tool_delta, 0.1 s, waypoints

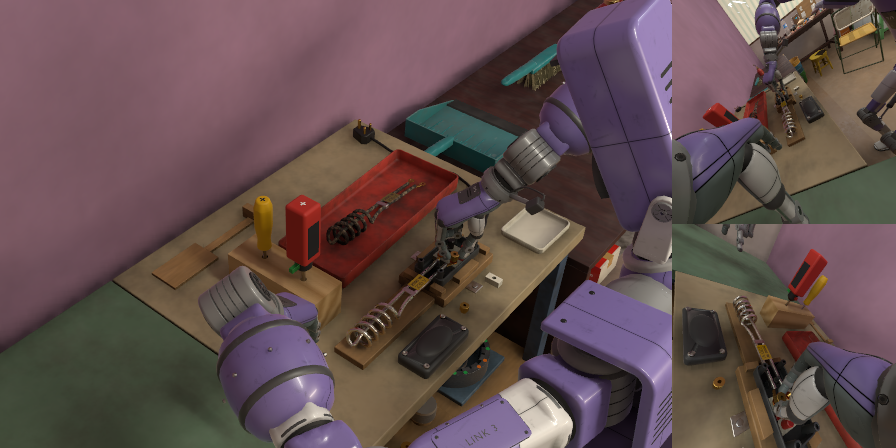R 228 1022 1149, 0 100 0, -100 0 0, 4, tips 13 33 124, 16 59 125, 6 45 64, -10 43 57. L -37 943 830, -1 100 1, -49 0 -87, 66, tips 15 8 124, 16 -102 125, 6 -43 74, -10 -40 66. Base. Camera 1926, 1 64 77, 100 -2 0

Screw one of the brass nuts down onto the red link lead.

R500499500500500500496t504507498i500496499m500499502r500500500 L500500500500500500499t500500500i500500500m500500500r500500500 B500500500
